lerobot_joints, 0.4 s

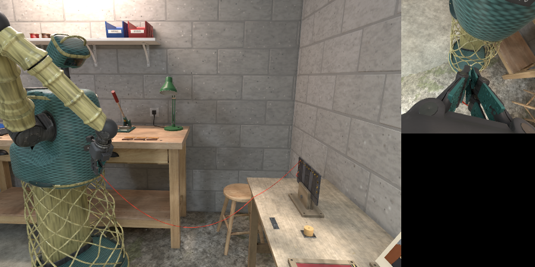R joints 146 22 32 137 -21 -53 53, 373 -85 926, -52 8 -85, 16 99 0, 3. Torso joints 545. Base. Camera 1355 -728 1326, -54 82 -22, 83 55 0
{"j1.pos": 146.0, "j2.pos": 22.5, "j3.pos": 32.2, "j4.pos": 136.6, "j5.pos": -21.0, "j6.pos": -52.6, "j7.pos": 53.4, "grip.pos": 3, "t1.pos": 544.6, "forward.pos": 0.0, "left.pos": 0.0, "turn_left.pos": 0.0}

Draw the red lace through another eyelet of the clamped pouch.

{"j1.pos": 146.2, "j2.pos": 22.4, "j3.pos": 32.3, "j4.pos": 136.8, "j5.pos": -21.0, "j6.pos": -52.5, "j7.pos": 53.5, "grip.pos": 0, "t1.pos": 544.6, "forward.pos": 67.0, "left.pos": -2.8, "turn_left.pos": -4.9}
